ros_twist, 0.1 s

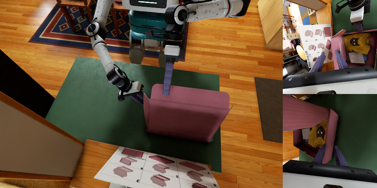R 594 79 74, 1 56 -83, 3 -83 -56, 37. L 658 177 358, 64 3 -77, -77 -4 -64, 45. Base. Camera 986 180 903, -46 -15 -87, -22 97 -5

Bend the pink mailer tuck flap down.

right_twist: {linear: {x: 0.000, y: 0.000, z: 0.000}, angular: {x: 0.00, y: 0.00, z: 0.00}}
right_gripper: {position: 0.036}
left_twist: {linear: {x: -0.021, y: -0.001, z: -0.019}, angular: {x: 0.00, y: 0.00, z: 0.00}}
left_gripper: {position: 0.045}
cmd_vel: {linear: {x: 0.000, y: 0.000}, angular: {z: 0.00}}
